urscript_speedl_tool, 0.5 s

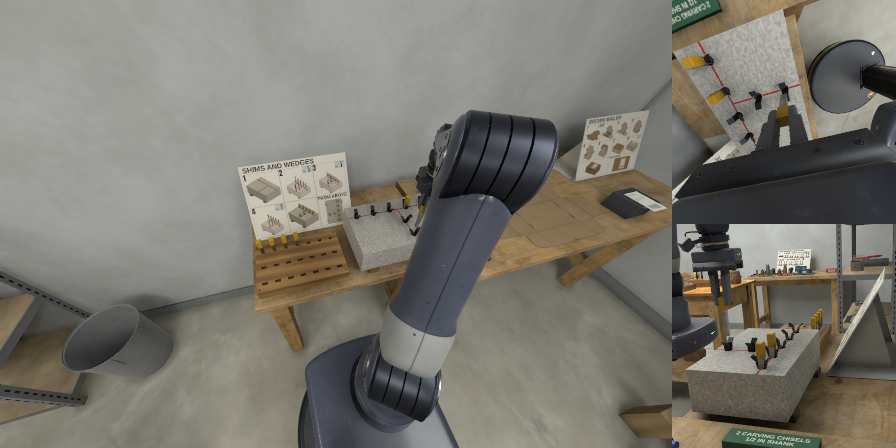R 278 486 516, -1 100 1, 27 1 -96, 15. Base. Camera 699, 0 74 68, 100 0 0

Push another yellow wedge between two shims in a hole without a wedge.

speedl(in_tool([0.001, 0.002, 0.125, -0.02, 0.01, 0.02]), a=5)
rq_move(255)
set_base([0.000, 0.000, 0.000])
